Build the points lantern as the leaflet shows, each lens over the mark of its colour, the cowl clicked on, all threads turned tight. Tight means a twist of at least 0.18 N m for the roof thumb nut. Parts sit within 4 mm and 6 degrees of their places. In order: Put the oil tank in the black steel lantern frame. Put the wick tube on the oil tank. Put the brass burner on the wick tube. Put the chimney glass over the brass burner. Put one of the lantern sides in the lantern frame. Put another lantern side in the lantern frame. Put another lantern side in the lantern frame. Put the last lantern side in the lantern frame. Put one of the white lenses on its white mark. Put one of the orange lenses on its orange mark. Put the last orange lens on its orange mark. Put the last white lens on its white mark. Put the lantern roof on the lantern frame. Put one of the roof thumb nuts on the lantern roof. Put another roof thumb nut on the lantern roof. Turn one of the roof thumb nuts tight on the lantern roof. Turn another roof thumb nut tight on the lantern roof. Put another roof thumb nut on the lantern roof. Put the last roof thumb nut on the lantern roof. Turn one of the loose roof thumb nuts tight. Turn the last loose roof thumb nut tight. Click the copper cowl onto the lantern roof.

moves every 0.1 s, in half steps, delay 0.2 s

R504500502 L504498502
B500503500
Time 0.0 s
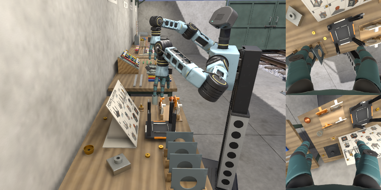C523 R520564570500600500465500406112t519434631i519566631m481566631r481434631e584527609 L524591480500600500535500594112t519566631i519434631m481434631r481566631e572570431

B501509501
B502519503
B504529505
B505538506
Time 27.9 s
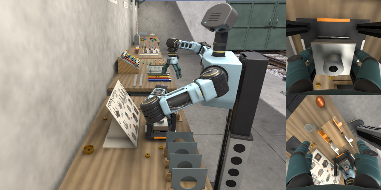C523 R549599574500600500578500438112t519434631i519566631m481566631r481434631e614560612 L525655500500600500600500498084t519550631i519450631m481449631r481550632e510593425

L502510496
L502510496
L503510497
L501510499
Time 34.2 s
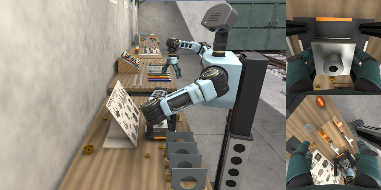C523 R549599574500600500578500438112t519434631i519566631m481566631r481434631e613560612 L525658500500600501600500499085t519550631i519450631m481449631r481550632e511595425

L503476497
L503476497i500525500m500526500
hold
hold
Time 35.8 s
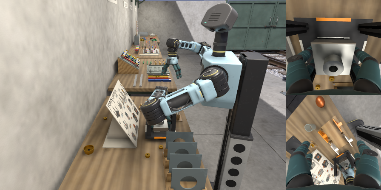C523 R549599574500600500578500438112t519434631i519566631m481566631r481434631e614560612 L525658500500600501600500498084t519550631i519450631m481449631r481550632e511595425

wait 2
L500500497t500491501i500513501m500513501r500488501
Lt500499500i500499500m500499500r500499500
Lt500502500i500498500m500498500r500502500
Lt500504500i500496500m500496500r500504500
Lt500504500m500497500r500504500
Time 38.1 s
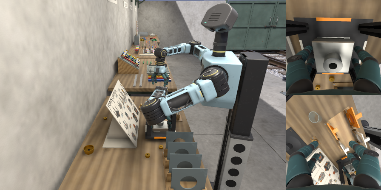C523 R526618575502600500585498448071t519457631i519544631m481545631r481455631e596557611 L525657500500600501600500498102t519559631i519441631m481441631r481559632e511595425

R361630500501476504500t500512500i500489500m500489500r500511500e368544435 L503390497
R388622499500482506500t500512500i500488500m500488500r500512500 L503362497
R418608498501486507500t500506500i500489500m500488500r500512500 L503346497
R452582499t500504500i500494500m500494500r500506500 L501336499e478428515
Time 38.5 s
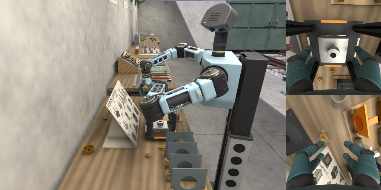C523 R502640575503600500592498461044t519472631i519532632m481532632r481468632e571560603 L525645500500600501600500499102t519559631i519441631m481441631r481559632e509591425

R477556500i500498499m500498499r500502499 L503334497499504499500e477398514
R493530498t500506499i500492498m500493498r500507498 L499336487499516499500e482374501
Rt500501500i500498500m500498500r500502500e497508497 L496346473499536499500e490368481
Rt500499500 L490374449499566499500e502394451
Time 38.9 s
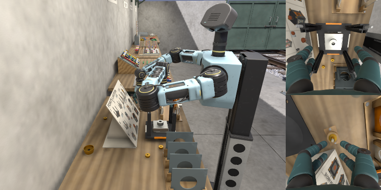C523 R493653575501600500594499465030t519478631i519524631m481524631r481476631e561568596 L525618500500600502600500497102t519559631i519441631m481441631r481559632e506579426

L483406425499596499500e514420425
L478444408500622500500e522458407
L474472398500636500500
L474490395500642500500
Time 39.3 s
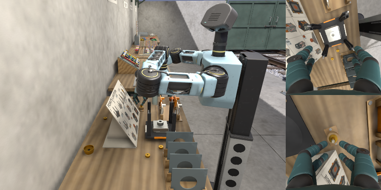C523 R493654575500600500594500465028t519478631i519522631m481522631r481478631e561569595 L523598492500600501592500460102t519559631i519441631m481441631r481559632e505561420

L472498393497642500500
L472500393497644500500
L474500395499644501500
L475500393499644501500
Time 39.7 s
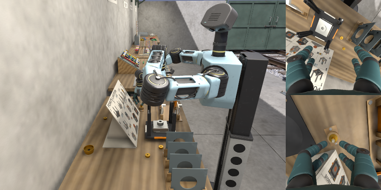C523 R493654575500600500594501465028t519478631i519522631m481522631r481478631e561569595 L518596475501600501535501406102t519559631i519441631m481441631r481559632e510561403

L474500392499644501500e571512407
L474500392499644501500e577508412
L474500395499642501500e582502421
L475500399499636501500e582500430
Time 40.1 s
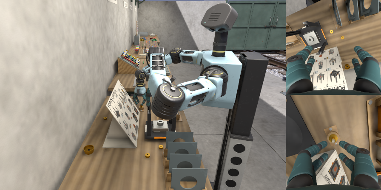C523 R493654575500600500594501465028t519478631i519522631m481522631r481478631e561569595 L514596457500600501455501411102t519559631i519441631m481441631r481559632e520565387

L476500406499626501500e578496442
L483500425497600500500
L488500447497572500500
L495500472497540500500
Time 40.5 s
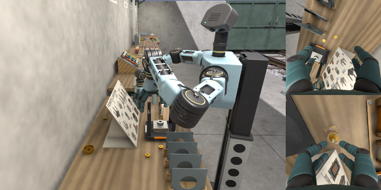C523 R493654575499600500594501465028t519478631i519522631m481522631r481478631e561569595 L509596441500600501406500467102t519559631i519441631m481441631r481559632e534565374

L499500487500518500500
hold
hold
hold
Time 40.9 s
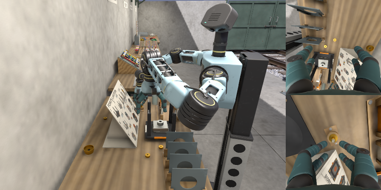C523 R493654575500600500594501465028t519478631i519522631m481522631r481478631e561569595 L508596436501600500400501490102t519559631i519441631m481441631r481559632e539564370

hold
hold
R503498503 L503500503
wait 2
R501500501
hold
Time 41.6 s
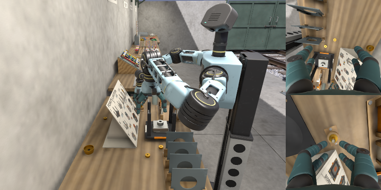C523 R493654575500600500594501465028t519478631i519522631m481522631r481478631e561569595 L508596436501600500400501490102t519559631i519441631m481441631r481559632e540564370

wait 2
R501516499t500501500i500499500m500499500r500501500
R500532497499500499500t500507498i500490497m500490497r500510497
R500540497t500503500i500497500m500497500r500503500
R501534499t500508498i500487496m500487496r500513496 L501498501
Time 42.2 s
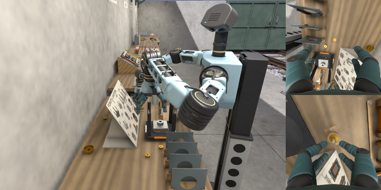C523 R493655575500600500594501465028t519478631i519522631m481522631r481478631e561569595 L508596436501600500400501490102t519559631i519441631m481441631r481559632e540564370

R503522500t500499501i500502501m500502501r500498501
hold
Ri500506502
hold
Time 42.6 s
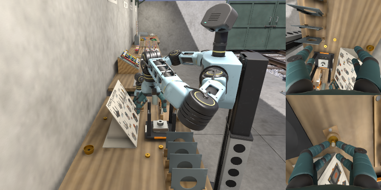C523 R493661575500600500594499465013t519485630i519513629m481513629r481487629e559573594 L508596436501600500400501490102t519559631i519441631m481441631r481559632e539564370

hold
Rt500505500i500495500m500495500r500505500
Rm500495500r500505500
Rt500505500i500495500m500495500r500505500
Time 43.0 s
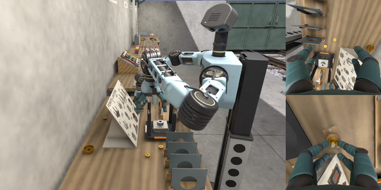C523 R493661575500600500594500465021t519482631i519519631m481519631r481481631e559573594 L508596436500600500400501490102t519559631i519441631m481441631r481559632e539564370

Rt500505500i500495500m500495500r500505500
Rt500505500i500495500m500495500r500505500
Rt500500499i500499500m500495500r500505500
Rt500499499m500495500r500505500
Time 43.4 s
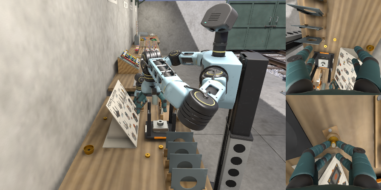C523 R493661575500600500594500465010t519487632i519514632m481512631r481487631e559573594 L508596436501600500400501490102t519559631i519441631m481441631r481559632e539564370

Rm500495500r500505500
Ri500497499m500497500r500503500
Rt500504499i500493498m500496498r500504498
Rt500506498i500491496m500494496r500506496
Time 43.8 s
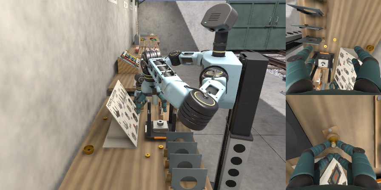C523 R493661575500600500594500465011t519486631i519514632m481507631r481493631e559573594 L508596436501600500400501490102t519559631i519441631m481441631r481559632e539564370

Rt500505498i500493497m500496497r500504497
R503492500m500496498r500504498
R503478500
R503448500i500492497m500495498r500505498
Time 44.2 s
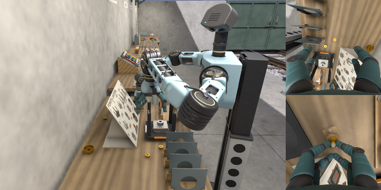C523 R493661575500600500594500465009t519487631i519512631m481506630r481494630e559573594 L508596436501600500400501490102t519559631i519441631m481441631r481559632e539564370

R503414500t500505499
R501382499500498500500
R504360496t500506498i500491496m500493497r500507497
R512346480500486500500t500507498i500489496m500492497r500508497e521432513
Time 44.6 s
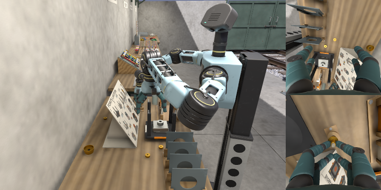C523 R493652575500600500594500465009t519487631i519512631m481506630r481494630e561570595 L508596436501600500400501490102t519559631i519441631m481441631r481559632e539564370

R524340455500472500500t500508497i500488495m500491496r500509496e518428507
R540346420501450499500i500487495m500490496r500510496
R556362385500428497500t500508497i500486495m500489495r500511495
R571390360500412497500
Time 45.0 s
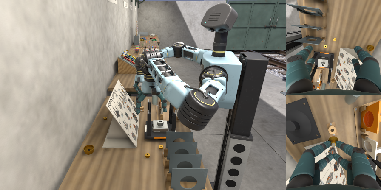C523 R494627571499600500596501474008t519488631i519512631m481506630r481494630e565559598 L508596436501600500400501490102t519559631i519441631m481441631r481559632e539564370

R577426346500402497500
R580458340500398497500
R581482339500398497500
R581492339499398499500e449482444
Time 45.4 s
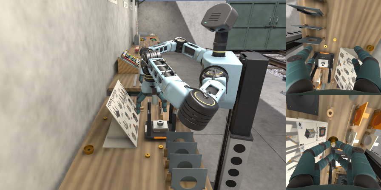C523 R505610548499600501598501522008t519488631i519512631m481506630r481494630e565550597 L508596436501600500400501490102t519559631i519441631m481441631r481559632e539564370

R581498339499398499500
R581500342497398500500
R578500347499402499500
R569502367499414499500
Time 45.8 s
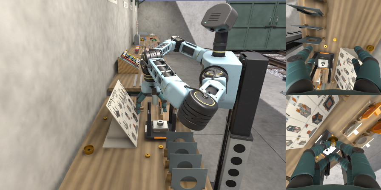C523 R517608522499600502570499572008t519488631i519512631m481506630r481494630e558547588 L508596436501600500400501490102t519559631i519441631m481441631r481559632e539564371

R554502395499432499500
R538512430496454498500
R522530462
R510560485
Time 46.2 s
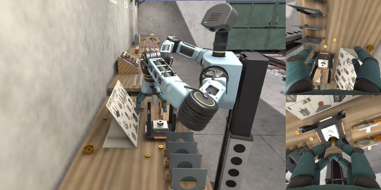C523 R528609501499600502530499595008t519488631i519512632m481506630r481494630e548546575 L508596436501600500400501490102t519559631i519441631m481441631r481559632e539564371

R506594497
R504616499
R504624502
R504608502e486544483
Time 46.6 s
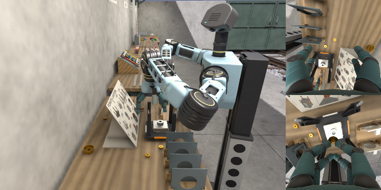C523 R529620497500600500523500597008t519488631i519512632m481506630r481494630e545550571 L508596436500600500400500490102t519559631i519441631m481441631r481559632e539564371

R504582502e490532487
R504550502
R504526502
hold
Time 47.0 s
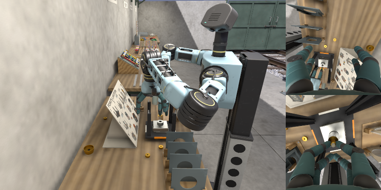C523 R529637497500600500523500597008t519488631i519512632m481506630r481494630e543558569 L508596436501600500400501490102t519559631i519441631m481441631r481559632e539564371

hold
R501498501
hold
R501498501
R506502503503500500500
R507506504
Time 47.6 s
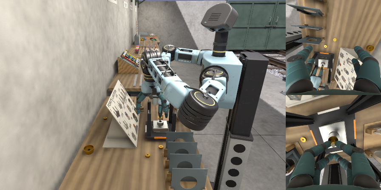C523 R529639497500600500523500597008t519488631i519512632m481506630r481494630e543559569 L508596436501600500400501490102t519559631i519441631m481441631r481559632e539564371

R507510504
R504510502
R504512502
R501512501
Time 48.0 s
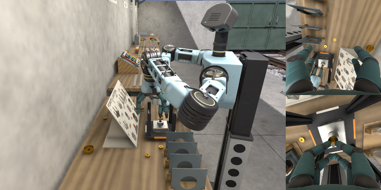C523 R530640498500600501523499597008t519488631i519512632m481506630r481494630e542560568 L508596436501600500400501490102t519559631i519441631m481441631r481559632e539564371

R501512501
R501512501
R504510502
R504512502
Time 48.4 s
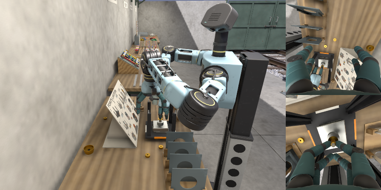C523 R530642498500600501523499597008t519488631i519512632m481506630r481494630e542561568 L508596436501600500400501490102t519559631i519441631m481441631r481559632e539564371

R501512501
R501512501
R501512501
R504510502
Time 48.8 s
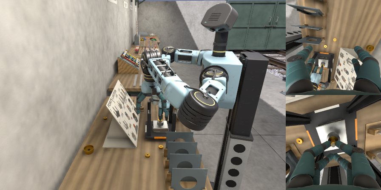C523 R530644498500600501523499597008t519488631i519512632m481506630r481494630e542562568 L508596436501600500400501490102t519559631i519441631m481441631r481559632e539564371

hold
hold
R501500501
hold
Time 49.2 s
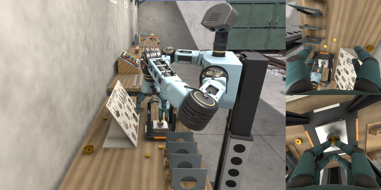C523 R530646498500600501523499597008t519488631i519512632m481506630r481494630e542563567 L508596436501600500400501490102t519559631i519441631m481441631r481559632e539564371

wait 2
Rt500504498i500493497m500495497r500505497
Rt500499500i500501500m500501500r500501500
R503498500t500498500i500502500m500502500r500498500
R503496500t500496500i500504500m500504500r500496500
Rt500490500i500510499m500512500r500487500
R501494501m500513500r500487500
R503484503t500495500i500506500m500511501r500489501
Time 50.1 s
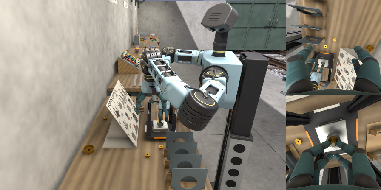C523 R530646497500600501523499597015t519484631i519515632m481509630r481491630e542563567 L508596436501600500400501490102t519559631i519441631m481441631r481559632e539564371

R503468503i500502500
R503436503
R503406500
R503378500r500499500
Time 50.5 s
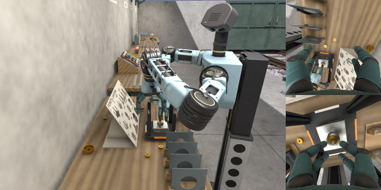C523 R530643498500600501523499597029t519477631i519522631m481521631r481479631e542562568 L508596436501600500400501490102t519559631i519441631m481441631r481559632e539564371

R503362500
R503352506501502499500
R505350514501508499500
R512362538501526499500
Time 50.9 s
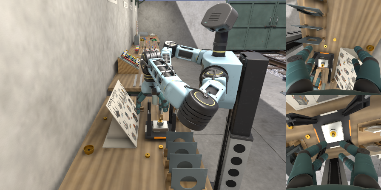C523 R530623498499600501524499597029t519477631i519522631m481522631r481478631e544553570 L508596436501600500400501490102t519559631i519441631m481441631r481559632e539564371

R520382567500548500500
R529416605500576500500e576460591
R535448635499600499500e598476611
R539474656500614497500e619494621
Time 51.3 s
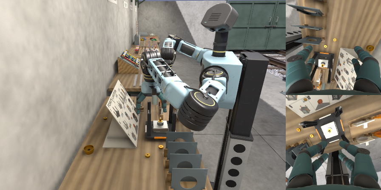C523 R532601504499600501539499592029t519477631i519522631m481522631r481478631e550543576 L508596436501600500400501490102t519559631i519441631m481441631r481559632e539564371

R542490665500622497500e633514619
R543498666501624499500e645528608
R545500665501624499500e654544594
R545500665501624499500e658554575
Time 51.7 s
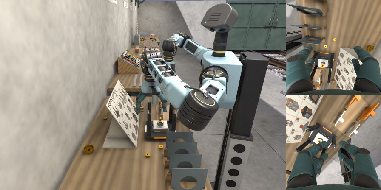C523 R537596529500600500586500551029t519477631i519522631m481522631r481478631e568541595 L508596436501600500400501490102t519559631i519441631m481441631r481559632e539564371

R543500664501624499500
R542502656501618499500
R538502641501606499500
R530502610503582497500
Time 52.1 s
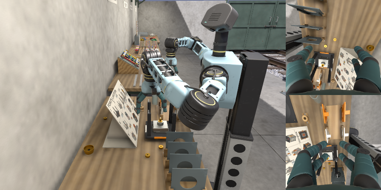C523 R544596556500600499599500483029t519477631i519522631m481522631r481478631e595550610 L508596436501600500400501490102t519559631i519441631m481441631r481559632e539564370

R522500575503558497500
R512500541504532499500
R505500517503516500500
R503500506
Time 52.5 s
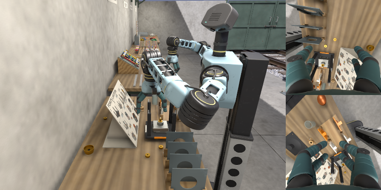C523 R549596574500600499581499441029t519477631i519522631m481522631r481478631e612559612 L508596436500600500400501490102t519559631i519441631m481441631r481559632e539564371

hold
hold
hold
B500501497
B499506487
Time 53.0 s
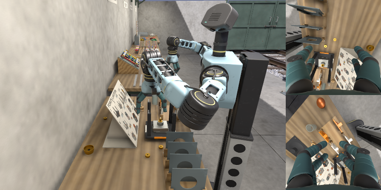C523 R549596575500600500578500438029t519477631i519522631m481522631r481478631e614560612 L508596436500600500400501490102t519559631i519441631m481441631r481559632e539564371

B497512472
B496519456
B496524444
B495529434
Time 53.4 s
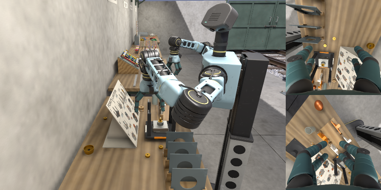C523 R554597576500600500575500434029t519477631i519522631m481522631r481478631e618560609 L505596439501600500400501496102t519559631i519441631m481441631r481559632e535564371

B494532427
B494533424
B495533424
L501500499 B495531428
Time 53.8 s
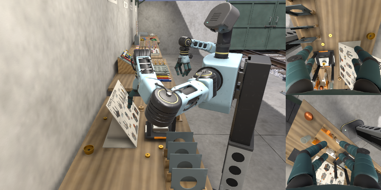C523 R571596571500600500561500421029t519477631i519522631m481522631r481478631e640560593 L497596446500600500401500515102t519559631i519441631m481441631r481559632e514564374

B496528434
B496524444
B497519456
B497513470
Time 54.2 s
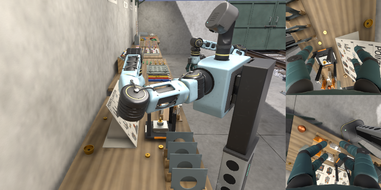C523 R587596564500600500544500410029t519477631i519522631m481522631r481478631e660560571 L490596456501600500406501534102t519559631i519441631m481441631r481559632e492564383

B499506486
hold
hold
hold
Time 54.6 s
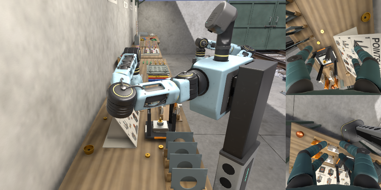C523 R593596560500600500537500407029t519477631i519522631m481522631r481478631e667560560 L488596460501600500409501541102t519559631i519441631m481441631r481559632e482564388

hold
hold
L485500495500498500500t500497500i500503500m500504500r500498500
L465500495500494500500t500489500i500511500m500512500r500489500
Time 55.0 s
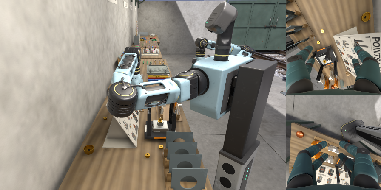C523 R593596561500600500537500407029t519477631i519522631m481522631r481478631e667560560 L488596461500600500409500541102t519559631i519441631m481441631r481559632e482564388

L425500491500488500500t500489500i500511500m500512500
L389500488500484500500t500489500i500511500m500512500r500490500
L356500483501478501500t500489500i500511500m500512500r500490500
L338500481500476503500t500489500i500511500m500512500r500490500
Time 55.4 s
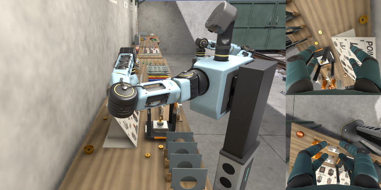C523 R593596561500600500537500407029t519477631i519522631m481522631r481478631e667560560 L481596460501600500407501538083t519549631i519450631m481451631r481550632e483564388

L328500479500474503500t500495500i500510500m500505500r500490500
L325502479500474503500t500496500i500504500m500505500r500497500
L332512481500474503500t500497500i500504500r500496500
L348528480498476504500t500499500i500501500m500502500r500499500
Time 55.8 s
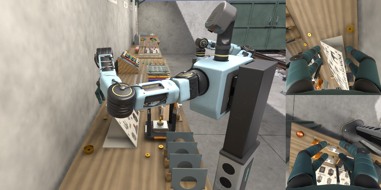C523 R593596560500600500537500407029t519477631i519522631m481522631r481478631e667560560 L454596458502600500403502525061t519539631i519462631m481461631r481540632e481565390

L382558483498482504500t500492498i500513498m500513498r500487498
L417588488498486504500t500499500i500501500m500501500r500497500
L455618493r500499500e498518504
L480634497r500503500e504520493
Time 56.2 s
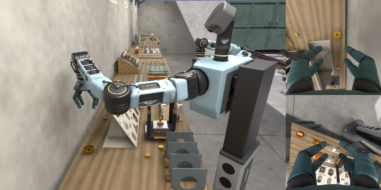C523 R593596561500600500537500407029t519477631i519522631m481522631r481478631e667560560 L430602455502600500401502512049t519533631i519468631m481468631r481534631e477567399

L494644497t500501500e506526492
L501646499
L504648499
L504648499
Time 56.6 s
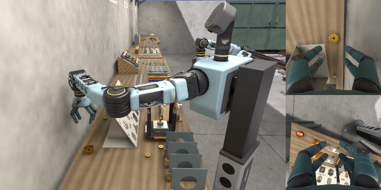C523 R593596560500600500537500407029t519477631i519522631m481522631r481478631e667560560 L425624455501600500401501510055t519535631i519465631m481465631r481535631e477571399

L504642499
L503628500
L503600500
L503570500
